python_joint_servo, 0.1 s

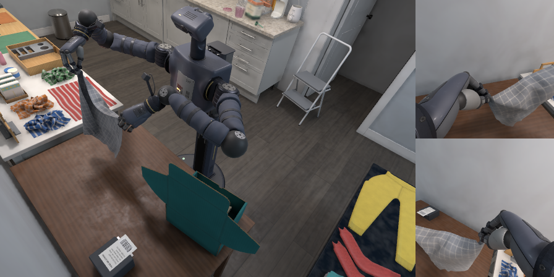R joints 94 57 -52 109 84 -79 47, 529 -197 475, 16 36 -92, 96 17 23, 0, tips 15 46 124, 22 51 126, 5 51 125, -13 47 122, -28 50 110. L joints 100 50 -80 131 57 -69 107, 494 61 365, 21 -56 -80, -98 -15 -15, 0, tips 13 -45 125, 21 -52 126, 4 -48 126, -12 -47 122, -28 -49 109. Torso joints 705. Base. Camera 810 781 1057, -54 -45 -71, -72 69 11
right.servo_j([1.638, 1.002, -0.906, 1.904, 1.472, -1.382, 0.820])
right.gripper.move(0.000)
right.move_thumb(0.015, 0.046, 0.124)
right.move_index(0.022, 0.051, 0.126)
right.move_middle(0.005, 0.051, 0.125)
right.move_ring(-0.013, 0.047, 0.122)
right.move_little(-0.028, 0.050, 0.110)
left.servo_j([1.740, 0.880, -1.405, 2.292, 0.996, -1.201, 1.868])
left.gripper.move(0.000)
left.move_thumb(0.013, -0.045, 0.125)
left.move_index(0.021, -0.052, 0.126)
left.move_middle(0.004, -0.048, 0.126)
left.move_ring(-0.012, -0.047, 0.122)
left.move_little(-0.028, -0.049, 0.109)
torso.move(0.705)
base.move(0.000, 0.000, 0.000)

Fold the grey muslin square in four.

right.servo_j([1.586, 1.039, -0.906, 1.962, 1.465, -1.347, 0.887])
right.gripper.move(0.001)
right.move_thumb(0.019, 0.072, 0.111)
right.move_index(0.019, 0.033, 0.118)
right.move_middle(0.005, 0.043, 0.121)
right.move_little(-0.028, 0.049, 0.109)
left.servo_j([1.829, 0.889, -1.392, 2.248, 1.133, -1.239, 1.745])
left.move_thumb(0.018, -0.074, 0.110)
left.move_index(0.019, -0.032, 0.117)
left.move_middle(0.005, -0.039, 0.121)
left.move_ring(-0.012, -0.048, 0.122)
left.move_little(-0.028, -0.050, 0.109)
